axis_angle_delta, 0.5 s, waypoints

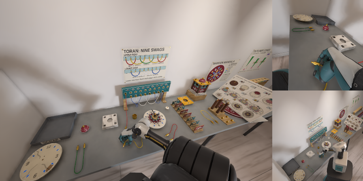R 334 -230 17, -16 38 -91, 93 36 -1, 2, tips 18 34 106, 19 57 108, 7 43 68, -10 40 60, -21 40 55. Base. Head -45 35. Camera 54 -66 717, 58 -58 -58, -71 -71 0

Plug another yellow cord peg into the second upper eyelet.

position: 0.5 -3.1 8.0; rotation: 0.25 0.88 0.41 12.7; gripper: 0.0; thumb: 0.0 0.2 -0.1; index: 0.1 -0.4 -0.2; middle: 0.0 0.0 -0.4; ring: 0.0 0.1 -0.3; little: 0.0 0.1 -0.3
